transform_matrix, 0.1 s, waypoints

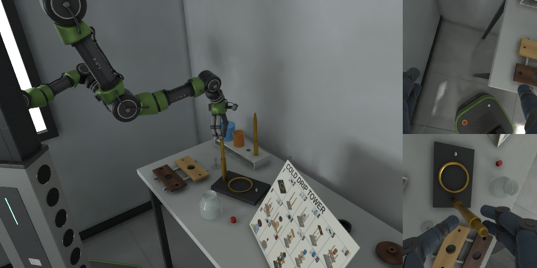R 371 -600 970, -33 -8 -94, -93 23 30, 29, tips 0 -23 145, 12 23 147, -12 23 146. L 524 -57 998, 28 -29 -91, -59 -80 7, 126, tips 0 75 145, 12 -74 147, -12 -74 147. Base. Camera -876 -884 1690, 84 25 -48, 23 -97 -10
right matrix: -0.192 -0.926 -0.327 0.371 -0.970 0.230 -0.082 -0.600 0.151 0.301 -0.942 0.970; gripper: 0.029; thumb: 0.000 -0.023 0.145; index: 0.012 0.023 0.147; middle: -0.012 0.023 0.146
left matrix: 0.754 -0.592 0.283 0.524 -0.522 -0.803 -0.289 -0.057 0.399 0.070 -0.914 0.998; gripper: 0.126; thumb: 0.000 0.075 0.145; index: 0.012 -0.074 0.147; middle: -0.012 -0.074 0.147
base: 0.000 0.000 0.000

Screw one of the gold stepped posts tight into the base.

right matrix: 0.093 -0.976 -0.198 0.369 -0.958 -0.033 -0.286 -0.597 0.273 0.216 -0.937 0.970; index: 0.012 0.022 0.146; middle: -0.012 0.023 0.147
left matrix: 0.754 -0.592 0.285 0.524 -0.521 -0.803 -0.290 -0.057 0.400 0.070 -0.914 0.998
